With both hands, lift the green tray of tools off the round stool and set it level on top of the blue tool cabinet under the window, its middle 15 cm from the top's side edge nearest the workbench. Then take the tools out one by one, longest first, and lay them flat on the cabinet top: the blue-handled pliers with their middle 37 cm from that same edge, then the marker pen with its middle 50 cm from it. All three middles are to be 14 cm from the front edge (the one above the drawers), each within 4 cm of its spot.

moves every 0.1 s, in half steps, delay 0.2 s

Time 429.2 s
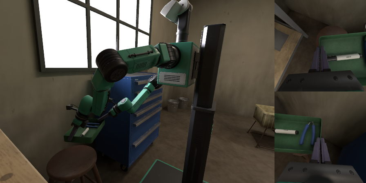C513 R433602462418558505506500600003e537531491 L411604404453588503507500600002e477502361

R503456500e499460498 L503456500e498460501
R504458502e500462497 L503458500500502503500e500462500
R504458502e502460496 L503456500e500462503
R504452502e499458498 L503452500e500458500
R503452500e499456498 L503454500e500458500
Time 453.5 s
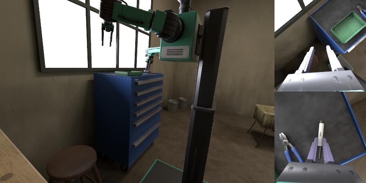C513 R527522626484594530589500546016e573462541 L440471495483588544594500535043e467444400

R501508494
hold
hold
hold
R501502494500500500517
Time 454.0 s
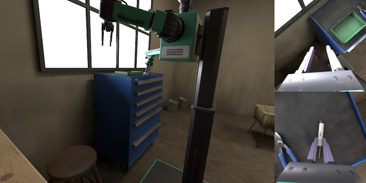C513 R527527626484594531589500546016e571465541 L440470495483588544594500535043e467444400

hold
hold
hold
R502490493
R504472492
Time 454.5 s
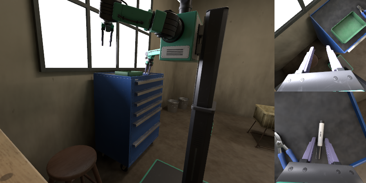C513 R527528626484594531589500546033e572465541 L440471495483588544594500535043e467444400

R505450491
R510430490
R520420489500500500507
R545424489
R571436489500500500510
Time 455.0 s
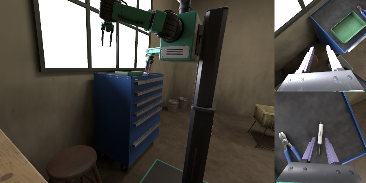C513 R528519625484594531589500546033e576462542 L440471495483588544594500535043e467444400

R580450491
R575460493
R559470493497500500500
R543476493
R523486494
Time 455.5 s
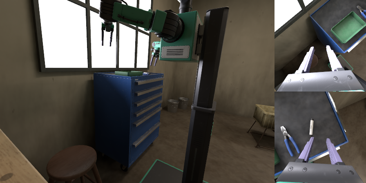C513 R545503623484594531589500546044e593458541 L440470495483588544594500535043e467444400

R509494495
hold
hold
hold
hold
R499496496
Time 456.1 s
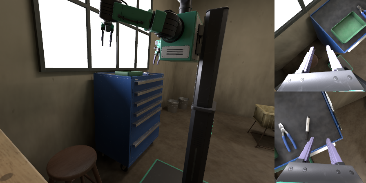C513 R550500623484594530589501546044e596457540 L440471495483588544594500535043e467444400

hold
hold
hold
hold
hold
hold
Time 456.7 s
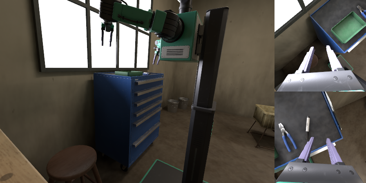C513 R550500623484594530589500546044e596457540 L440471495483588544594500535043e467444400

hold
hold
hold
hold
hold
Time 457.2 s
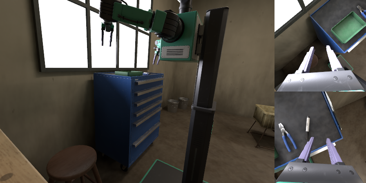C513 R550500623484594530589500546044e596457540 L440471495483588544594500535043e467444400

done
